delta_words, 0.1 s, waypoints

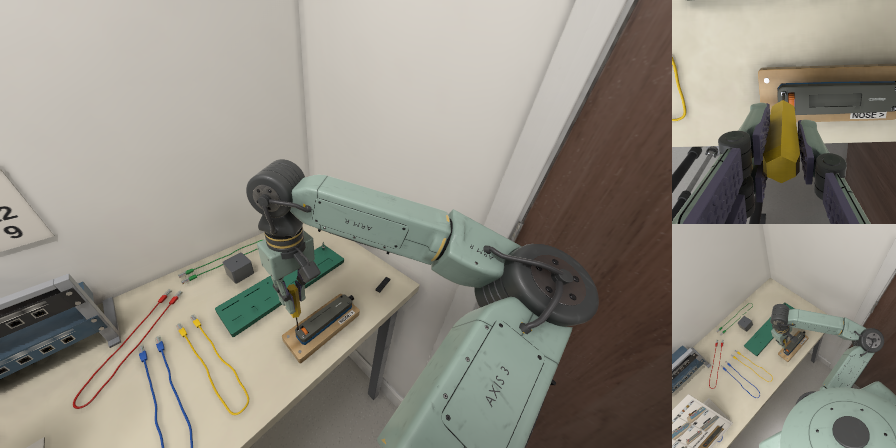R -87 409 334, 0 100 0, 77 0 64, 20. Base. Camera 566, 0 57 82, 100 0 0

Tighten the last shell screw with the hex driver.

R down 1 cw 23 close 20 B500500499
